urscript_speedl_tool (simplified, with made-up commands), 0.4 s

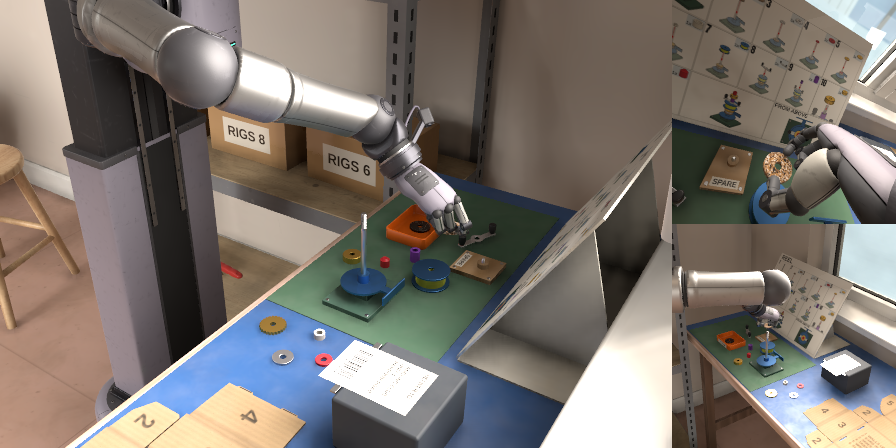R 162 561 935, 33 93 19, 53 -1 -85, 19, tips 13 17 91, 14 59 92, 5 36 54, -8 35 49. Base. Camera 652, -1 51 86, 100 1 0

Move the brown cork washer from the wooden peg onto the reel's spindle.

speedl(in_tool([-0.141, -0.053, -0.172, 0.15, 0.00, -0.35]), a=5)
rq_move(242)
set_thumb([0.000, 0.000, 0.000])
set_index([0.000, 0.000, 0.000])
set_middle([0.000, 0.001, -0.002])
set_ring([0.000, 0.002, -0.004])
set_base([0.000, 0.000, 0.000])
